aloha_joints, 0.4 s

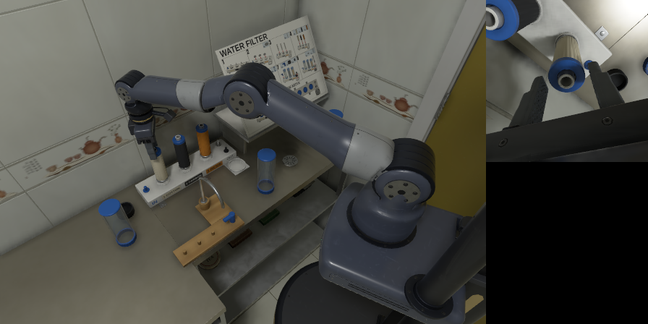R joints -4 75 20 0 85 -33, 737 50 964, 0 0 -100, -60 80 -1, 50. Torso joints 571. Base. Camera 141 544 1614, 35 -62 -71, -89 -46 -3
[-0.075, 1.313, 0.345, -0.004, 1.478, -0.569, 0.45, 0.571, 0.000, 0.000, 0.000]

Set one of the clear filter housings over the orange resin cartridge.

[-0.062, 1.107, 0.645, -0.004, 1.385, -0.614, 0.75, 0.571, 0.000, 0.000, 0.000]
